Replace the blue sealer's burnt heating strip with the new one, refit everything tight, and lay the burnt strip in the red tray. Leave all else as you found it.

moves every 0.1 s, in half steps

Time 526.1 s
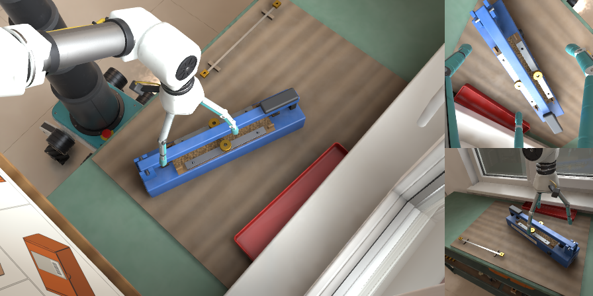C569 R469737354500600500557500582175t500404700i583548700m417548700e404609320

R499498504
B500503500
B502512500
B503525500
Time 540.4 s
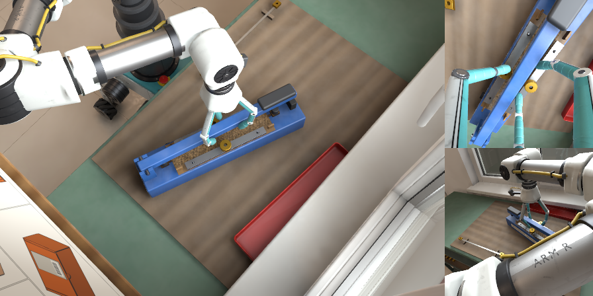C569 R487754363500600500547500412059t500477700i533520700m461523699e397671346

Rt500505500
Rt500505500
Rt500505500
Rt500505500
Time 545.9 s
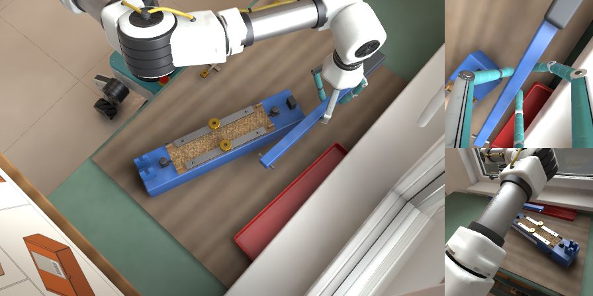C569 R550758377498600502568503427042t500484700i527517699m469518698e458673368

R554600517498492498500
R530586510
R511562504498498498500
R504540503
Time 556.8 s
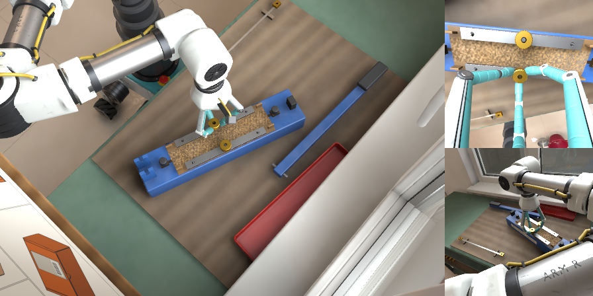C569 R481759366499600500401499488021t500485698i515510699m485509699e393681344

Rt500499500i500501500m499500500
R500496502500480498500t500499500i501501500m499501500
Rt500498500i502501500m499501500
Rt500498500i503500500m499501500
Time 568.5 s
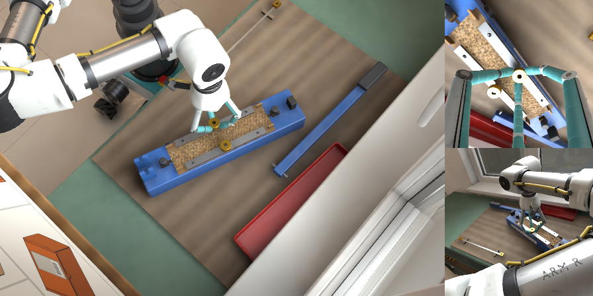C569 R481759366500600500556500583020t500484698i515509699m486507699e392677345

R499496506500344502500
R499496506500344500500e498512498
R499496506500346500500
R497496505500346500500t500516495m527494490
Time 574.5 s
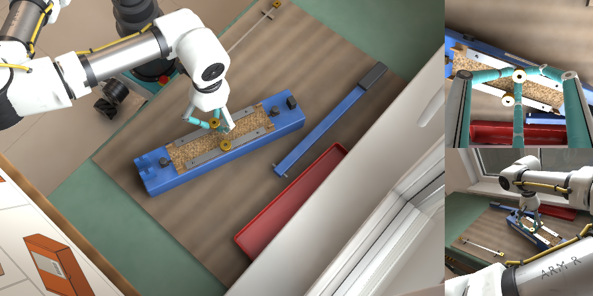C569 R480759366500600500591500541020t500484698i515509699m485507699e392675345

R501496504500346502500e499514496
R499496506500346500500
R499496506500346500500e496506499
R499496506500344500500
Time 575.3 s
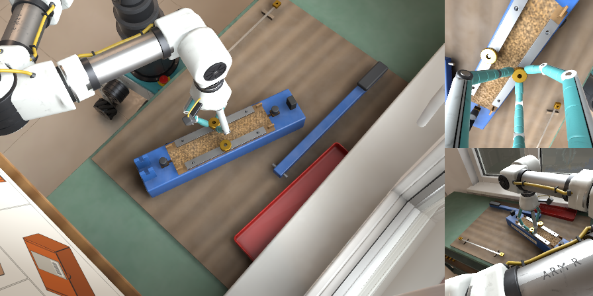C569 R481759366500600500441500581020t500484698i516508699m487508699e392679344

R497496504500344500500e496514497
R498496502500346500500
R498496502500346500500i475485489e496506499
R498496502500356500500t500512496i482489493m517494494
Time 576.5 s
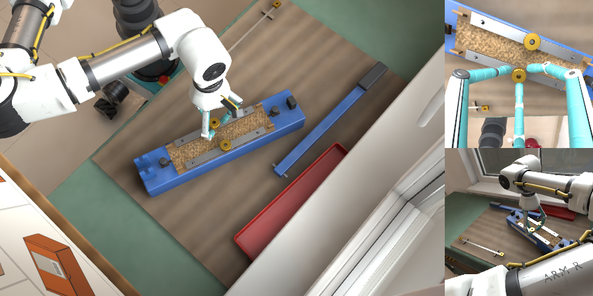C569 R480758366499600500404500472032t500478699i521511700m482512699e392681344

R499498504498530500500i500501500m498501500
R499498504498574500500t500499500m498500500
R499498504498614500500t500498501e496496501
R502498502500634500500m499500500
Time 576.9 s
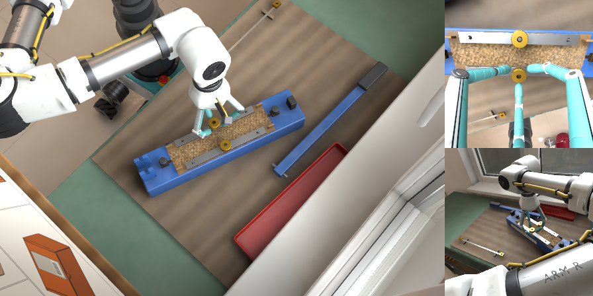C569 R480758366500600500401500514035t500476699i521512700m480512699e392681344

R502498502500642500500e500492502
R502498502500644500500
R499498504498644500500e495488503
R499498504498642500500
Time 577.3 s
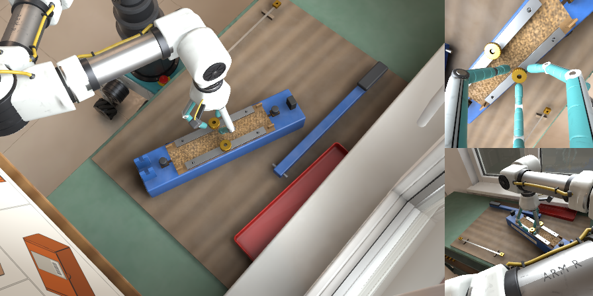C569 R481759366500600500443500582035t500476700i521512700m480512699e392679344

R499496504500642500500
R499496504500644500500e498494502
R500496502500644500500
R500498502500644500500e500492502
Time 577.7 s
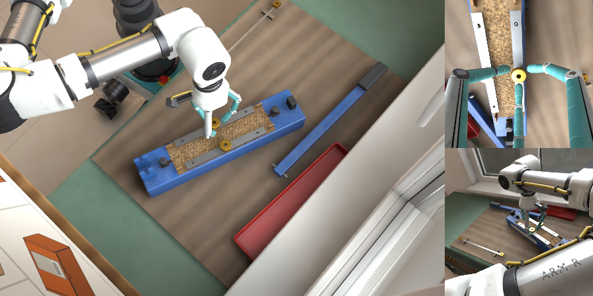C569 R481758366500600500521500598035t500476700i521512700m480512699e392678345

R500498502500644500500
R500498502500644500500e500494502
R499498504500644500500
R499498504498644500500e497488504
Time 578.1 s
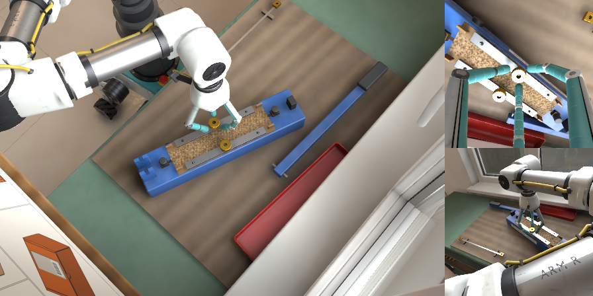C569 R481758366500600500586500550035t500476700i521512700m480512699e392676345

R499498504500644500500
R500496502500644500500
R500496502500644500500e500494502
R500496502498644500500t500501500i499500500
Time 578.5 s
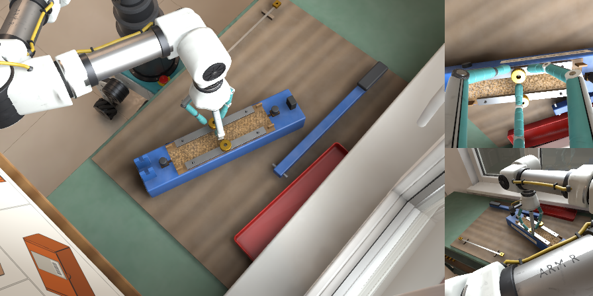C569 R481758366500600500595500470035t500476700i521512700m480512699e392675345

R499498504498642500500t500506500i495498500m504498500e497488504
R499498504500642500500
R500498502500614500500t500506500i495498500m504498500
R500496502500570500500t500506500i495497500m504498500
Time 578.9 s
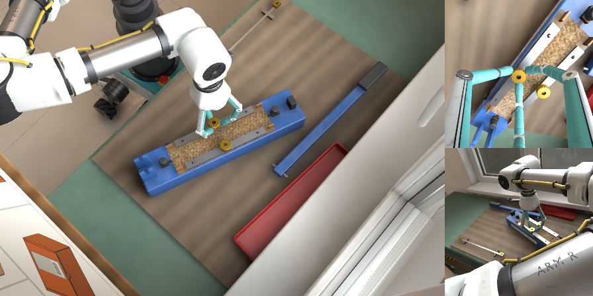C569 R481758366500600500550500413025t500482700i516510700m483510699e392673346

R500496502500502500500t500501500m504497500e494498501
R499498504500436500500t500503499i497498499m501498499e498502500
R501498504500388500500t500510496i488493495m510493496
R499498504500366500500t500518493i480488491m519489492
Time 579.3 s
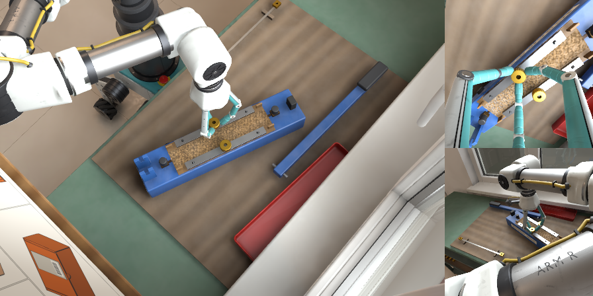C569 R481758366500600500576500435022t500483699i514510699m484509699e392673346

R500498502500358500500t500521492i477484489m525487490e493518494
R500496502500358500500
R500496502500356500500t500519493i479483490e495512497
R502496502500356500500
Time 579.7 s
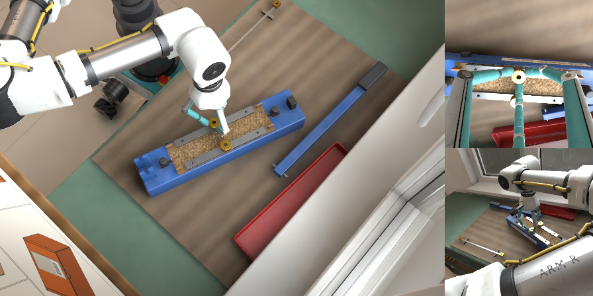C569 R480759366500600500599500511021t500484699i513510699m485509699e392675345

R502496502500356500500i479483490e496510497
R502496502500356500500
R502496502500356500500e498510498
R500496502500356500500
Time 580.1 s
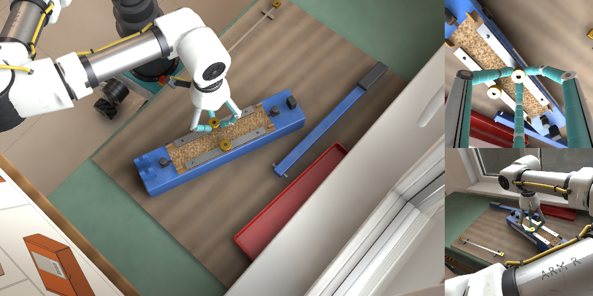C569 R481758366500600500559500581020t500483699i514509699m486509699e392677345

R500496502500356500500e498512498
R499496504500356500500
R501496504500356500500e500510498
R501496504500356500500
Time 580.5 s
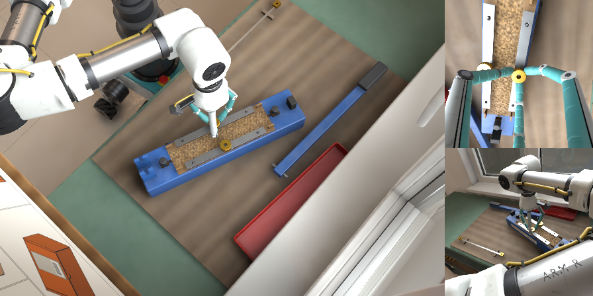C569 R480758366500600500481500598020t500483699i514509699m486509699e392678344

R501496504500356500500e496504499
R501496504500356500500
R501496504500356500500i478483489m521486490
R501496504500356500500e496512497
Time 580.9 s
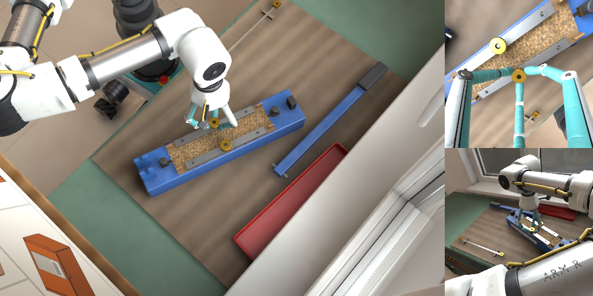C569 R481758366500600500415500552021t500484699i515508699m487510699e392679344

R499496504500356500500
R500496502500358500500m519485491
R500496502500386500500e494508499
R500498502500430500500i476485489m518484491
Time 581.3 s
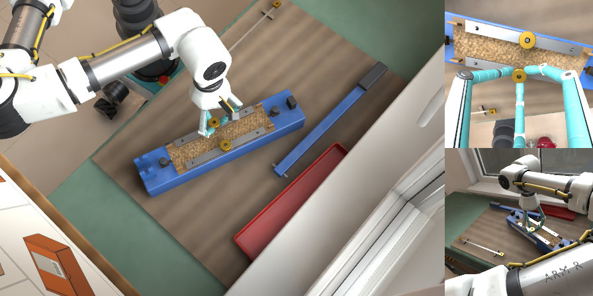C569 R481758366499600500402499480021t500484699i516508699m487510698e392681344

hold
hold
hold
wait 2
R499492504
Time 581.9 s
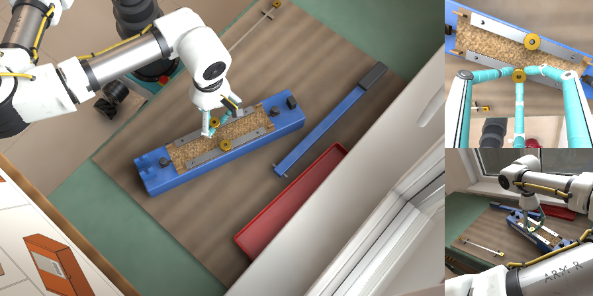C569 R481758366500600500404500473021t500484699i515508699m487510698e392681344

R499486504
R500482502
R500482502m519483491
R500482502
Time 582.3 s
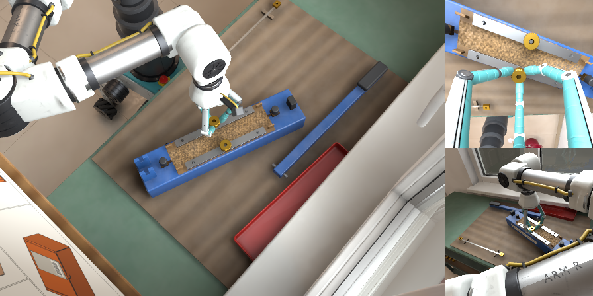C569 R481756366500600500404500473020t500483699i515508699m486509699e392680344

R499482504
R499486504
R499490504
hold
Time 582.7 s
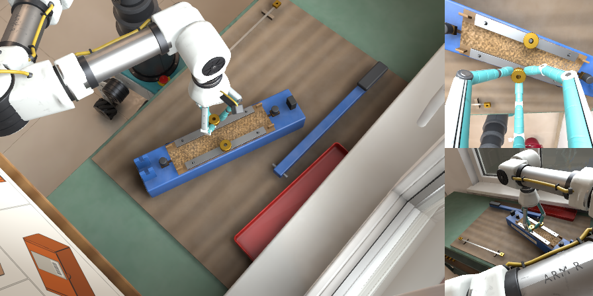C569 R480754366500600500404500473020t500483699i515508699m486509699e392680344

hold
hold
R505486497500520500500
R510476490500546500500
R520470482500582500500e507482504
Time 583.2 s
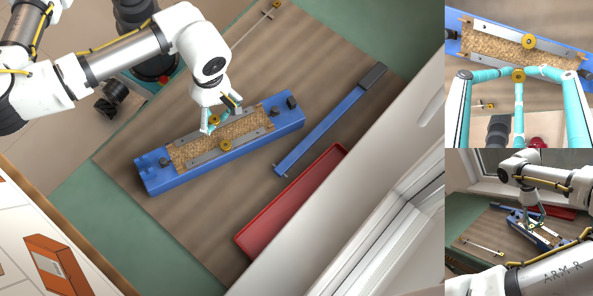C569 R481753365500600500402500482020t500483699i515508699m486509699e392679344

R526472475500608500500e511478504
R529476469500628500500
R532480466498636500500
R532486466498640500500e522488503
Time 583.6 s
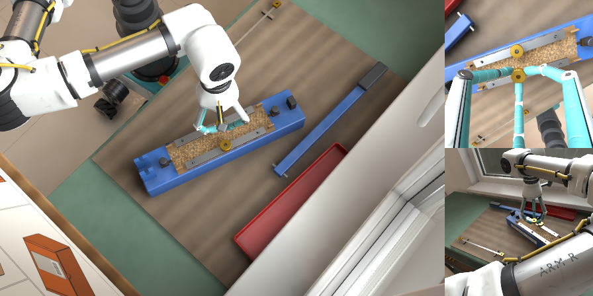C569 R486749360500600501412500547020t500483699i515508699m486509699e395676345

R532490466498640500500e522488503
R532494466498640498500e522484505
R531498468498640498500e523484505
R531504468500642500500e528490504
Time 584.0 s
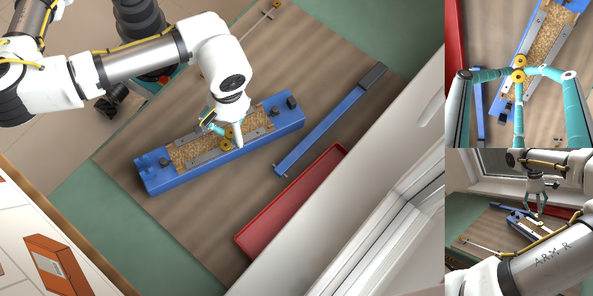C569 R491748354500600500473500596020t500483699i514508699m486509699e399673346

R532508466500642500500i478484490e526492503
R532514466500642500500e528492504
R532520466498640498500e530492504
R532530466498640498500e536496503
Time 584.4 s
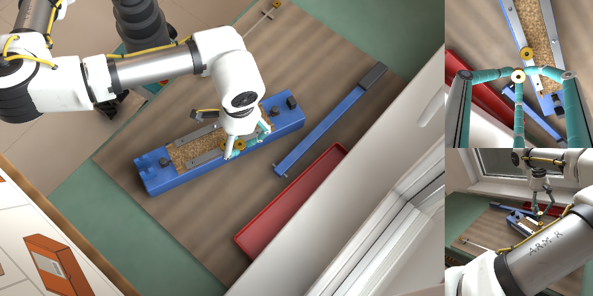C569 R497751348500600500552500585020t500483699i515508699m486508699e405671347

R532542466498640500500
R531566468500638500500
R529588469500630500500e544528497
R521600476500600498500e536536493
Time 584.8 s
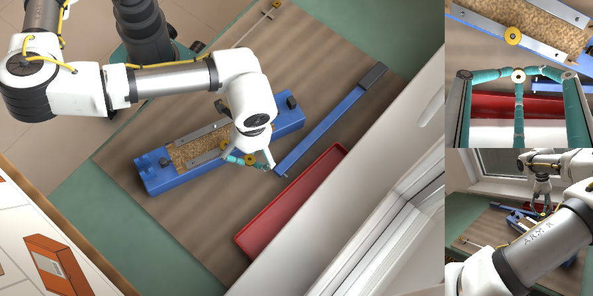C569 R502761342500600500597500523020t500483699i515508699m486508699e411672347

R513598484498566498500e526532495
R505574495498534498500
R502552500m519483491
R500526502
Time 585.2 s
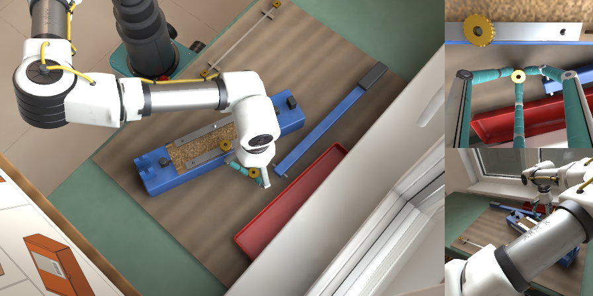C569 R504775340500600500600500493020t500483699i515508699m486508699e415677346

hold
R499500504
hold
hold
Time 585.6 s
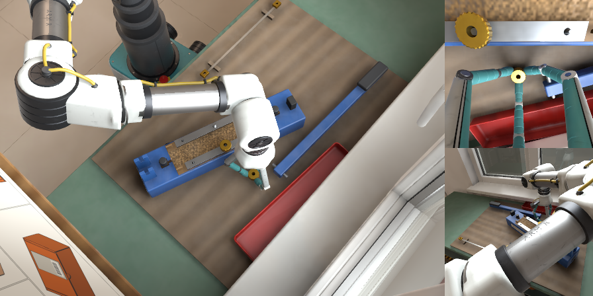C569 R504777340500600500600500493020t500483699i514508699m486508699e415677346

hold
Rt500510497i489491496m510491496
Rt500499500i500500501m500500501
R500496502500502500500i501501500m499500500
Rt500499500i501501500m499501500
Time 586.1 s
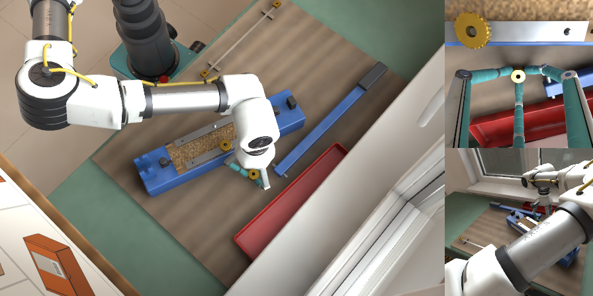C569 R504777340500600500600500493024t500481699i516509700m484509700e415677346

Rt500499500i501501499m498501499
Rt500498500i502501500
Rt500494500i505503500m495503500
Rt500495500
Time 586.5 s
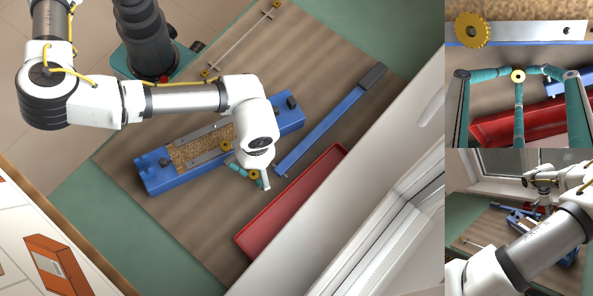C569 R504777340500600500600500492030t500478699i518510699m482510699e415677346

hold
R499486504
R499468504
R497436505500510500500
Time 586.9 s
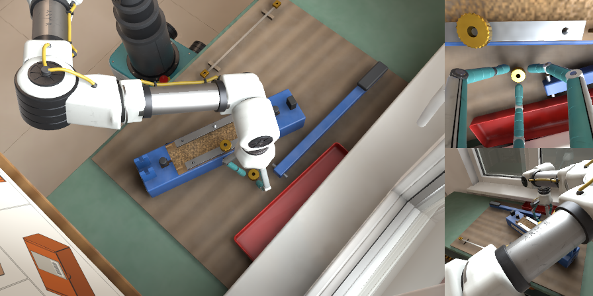C569 R504775340500600500600500492037t500475699i521512699m479512699e415677346

R492406509500528500500e482462508
R483392513500558500500e473452511
R475396519500588500500e469450512
R470416524500610500500e471458510
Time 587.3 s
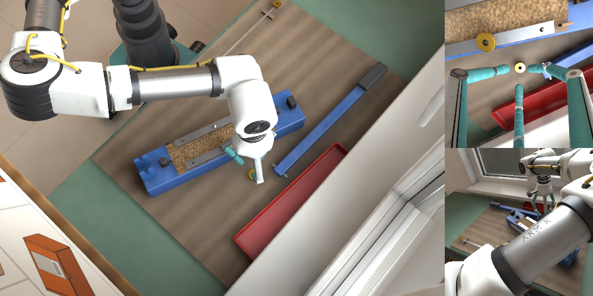C569 R502760341501600499594499466037t500475699i522512699m479512699e411670348

R466438528502624502500e469464510
R465458529502628500500e469482504
R465470529502630500500e465496499
R465480529500630500500
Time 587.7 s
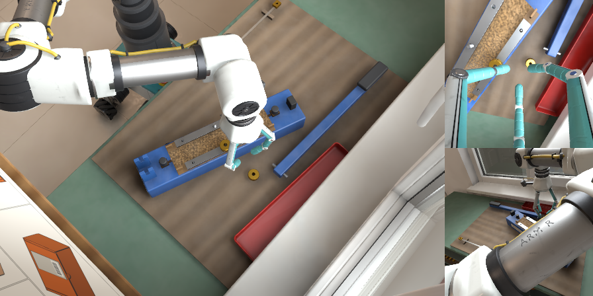C569 R496751346500600500548500413037t500475699i522512699m479512699e405665349

R466486528500632500500
R466494528500630500500e469514493
R466502528502628500500
R470508524502614500500
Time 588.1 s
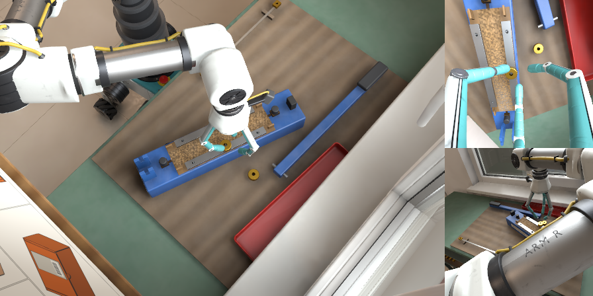C569 R491750350500600500476500403037t500475699i522512699m479512699e399666348

R477512520500592500500
R485510515500562500500
hold
hold
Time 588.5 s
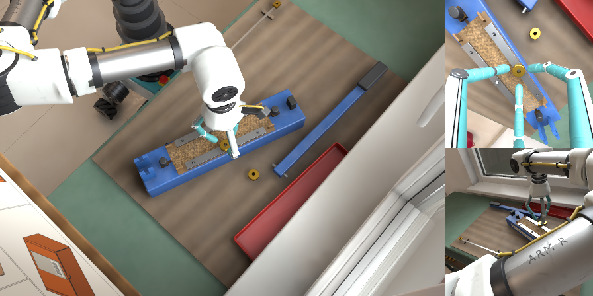C569 R487752352500600500438500422037t500475699i522512699m479512699e396667348

hold
hold
R499512504
R499526504
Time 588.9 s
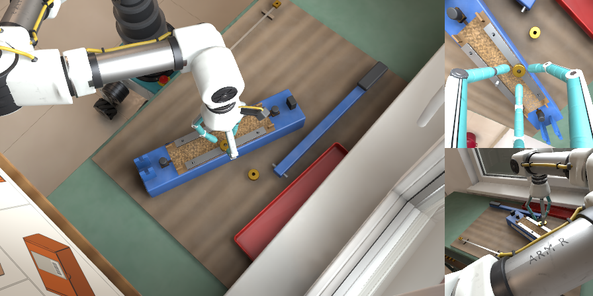C569 R487753352500600500437500422037t500475699i522512699m479512699e396667348

R499538504
R500536502
R500524502
R500512502e504504499
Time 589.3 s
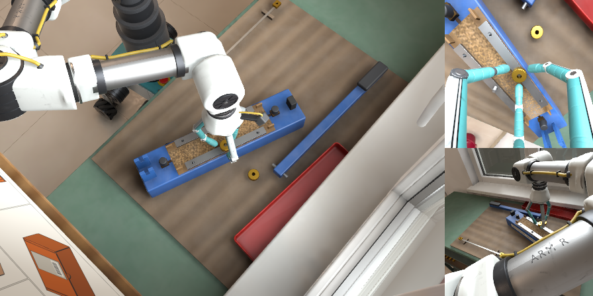C569 R487759352500600500437500422037t500475699i522512699m479512699e397669347

Re500500500
Rt500502500i498499500m501499500
Rt500505500i496498500m503498500
Ri496498500
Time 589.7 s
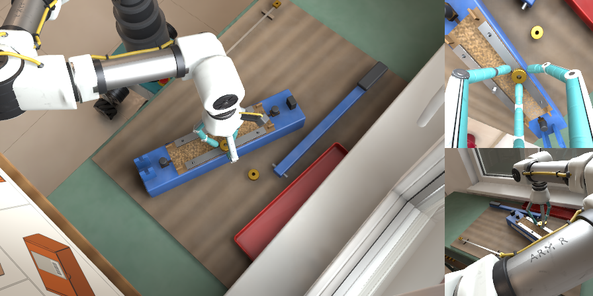C569 R487760352500600500437500422031t500478699i519511699m481511699e397669347

Rt500505500i496498500m503498500
Rt500505500i496498500m503498500
Ri496498500m503498500
Rt500505500i500499500m503498500
Rt500504499i494496498m505497499
Rt500513495i482490493m517491494
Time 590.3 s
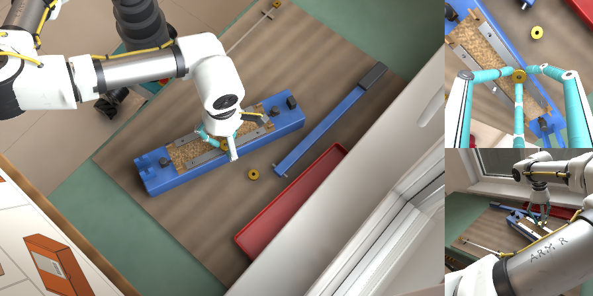C569 R487760352500600500437500422023t500483699i516509699m484509699e397669347

Rt500521491i472484487m526485488
Rt500517493i478487490m521488491
Rt500516494i479487491
Ri480487492m519488492
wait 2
R499496504500454500500
R499496504500406500500e501512496
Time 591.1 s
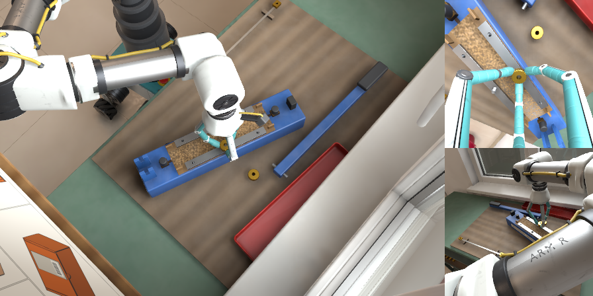C569 R487760352500600500440500420021t500484698i514510699m485509699e397669347

R499496504500368500500
R499496504500358500500t500516495i480485492e497514495
R497496504500354500500
R497496504500354500500t500517494i479484491m521487491e497516495
